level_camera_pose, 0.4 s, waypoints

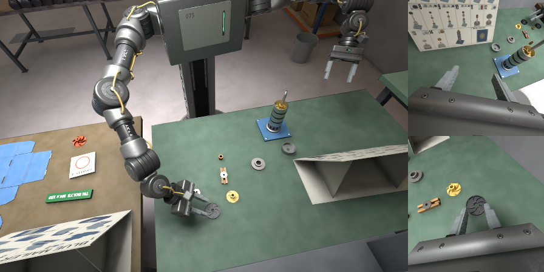R -38 745 221, 70 71 -10, -14 0 -99, 37. L 526 575 687, -22 71 -67, -95 0 31, 76. Base. Camera 790, -4 81 58, 100 5 0
R491686305570571490486500401037 L631644422478571433405500531076 B500500500

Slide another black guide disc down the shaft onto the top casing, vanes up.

R498693305570571490486500401076 L632644422
